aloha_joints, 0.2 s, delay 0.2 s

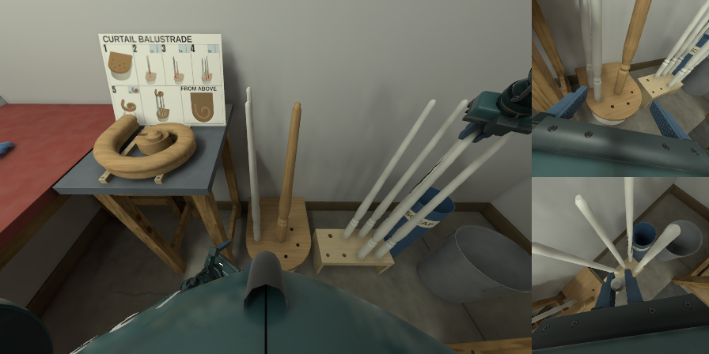R joints 76 75 -61 91 -115 85 45, 518 -526 771, 42 -27 -87, -54 -84 0, 17. L joints -4 31 -48 89 -55 -9 -102, 386 93 360, 72 -50 -48, -57 -82 -1, 110. Torso joints 298. Base. Head 0 46. Camera 110 0 1037, 70 0 -72, 0 -100 0
[-0.068, 0.535, -0.837, 1.548, -0.965, -0.156, -1.781, 1.00, 1.331, 1.312, -1.060, 1.591, -2.002, 1.481, 0.784, 0.15, 0.298, 0.000, 0.000, 0.000, 0.000, 0.798]

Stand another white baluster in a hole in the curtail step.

[-0.070, 0.535, -0.834, 1.549, -0.967, -0.154, -1.781, 1.00, 1.359, 1.302, -1.045, 1.582, -2.000, 1.521, 0.770, 0.00, 0.298, 0.000, 0.000, 0.000, 0.000, 0.798]
